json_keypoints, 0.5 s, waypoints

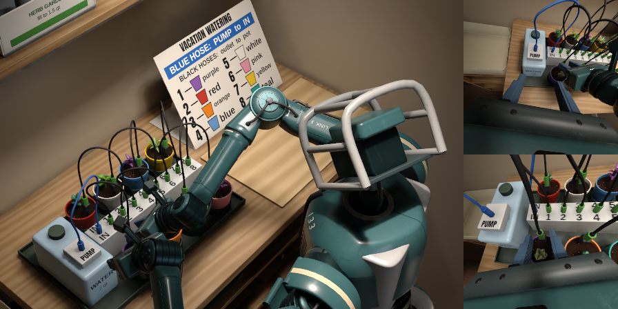R 541 112 141, 73 4 -68, 5 -100 0, 34. L 459 253 251, 66 -27 -70, -37 -93 1, 60. Base. Camera -198 1008 1488, 34 -64 -69, -88 -48 1
{"right": {"points": [453.4, 107.2, 223.5, 539.5, 138.4, 141.4, 542.1, 85.0, 141.4]}, "left": {"points": [379.4, 285.2, 334.5, 444.5, 215.9, 251.1, 473.8, 289.8, 250.5]}, "base": [0.0, 0.0, 0.000]}

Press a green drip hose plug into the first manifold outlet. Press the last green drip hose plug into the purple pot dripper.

{"right": {"points": [435.7, 99.5, 325.4, 520.3, 130.6, 241.8, 523.0, 77.1, 241.8]}, "left": {"points": [385.7, 292.2, 402.0, 446.6, 224.2, 314.6, 476.0, 298.1, 313.8]}, "base": [0.0, -0.2, 0.000]}
